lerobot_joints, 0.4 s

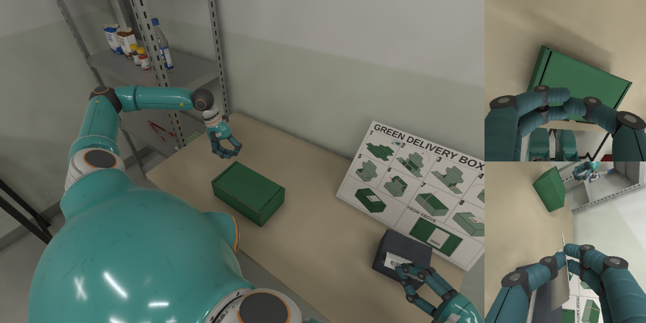R joints 76 97 -116 89 27 70 56, 399 -373 938, 35 91 -21, 36 8 93, 0, tips 0 -6 144, 12 6 146, -12 7 146. L joints 71 80 -58 116 -84 69 -18, 439 230 942, 11 -29 -95, 34 -89 31, 0, tips 0 7 128, 12 -3 130, -12 -3 130. Torso joints 469. Base. Camera -11 -289 1573, 50 52 -70, 66 -74 -7
{"right_j1.pos": 76.4, "right_j2.pos": 96.6, "right_j3.pos": -116.2, "right_j4.pos": 89.4, "right_j5.pos": 26.9, "right_j6.pos": 70.1, "right_j7.pos": 56.2, "right_grip.pos": 0, "right_thumb_x.pos": 0.0, "right_thumb_y.pos": -5.8, "right_thumb_z.pos": 144.3, "right_index_x.pos": 11.5, "right_index_y.pos": 6.3, "right_index_z.pos": 145.5, "right_middle_x.pos": -11.5, "right_middle_y.pos": 6.6, "right_middle_z.pos": 146.1, "left_j1.pos": 71.2, "left_j2.pos": 80.3, "left_j3.pos": -58.1, "left_j4.pos": 116.0, "left_j5.pos": -84.0, "left_j6.pos": 69.4, "left_j7.pos": -18.1, "left_grip.pos": 0, "left_thumb_x.pos": 0.0, "left_thumb_y.pos": 6.6, "left_thumb_z.pos": 128.1, "left_index_x.pos": 11.5, "left_index_y.pos": -2.8, "left_index_z.pos": 129.9, "left_middle_x.pos": -11.5, "left_middle_y.pos": -2.9, "left_middle_z.pos": 129.9, "t1.pos": 469.0, "forward.pos": 0.0, "left.pos": 0.0, "turn_left.pos": 0.0}

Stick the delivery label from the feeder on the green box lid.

{"right_j1.pos": 87.0, "right_j2.pos": 103.8, "right_j3.pos": -112.0, "right_j4.pos": 116.6, "right_j5.pos": 14.2, "right_j6.pos": 36.8, "right_j7.pos": 72.3, "right_grip.pos": 0, "right_thumb_x.pos": 0.0, "right_thumb_y.pos": 7.3, "right_thumb_z.pos": 137.6, "right_index_x.pos": 11.5, "right_index_y.pos": -3.2, "right_index_z.pos": 141.3, "right_middle_x.pos": -11.5, "right_middle_y.pos": -5.5, "right_middle_z.pos": 140.5, "left_j1.pos": 71.3, "left_j2.pos": 80.3, "left_j3.pos": -58.1, "left_j4.pos": 116.0, "left_j5.pos": -84.0, "left_j6.pos": 69.4, "left_j7.pos": -18.1, "left_grip.pos": 0, "left_thumb_x.pos": 0.0, "left_thumb_y.pos": 6.4, "left_thumb_z.pos": 127.9, "left_index_x.pos": 11.5, "left_index_y.pos": -2.2, "left_index_z.pos": 129.6, "left_middle_x.pos": -11.5, "left_middle_y.pos": -2.3, "left_middle_z.pos": 129.7, "t1.pos": 468.9, "forward.pos": 0.1, "left.pos": 0.1, "turn_left.pos": 0.0}
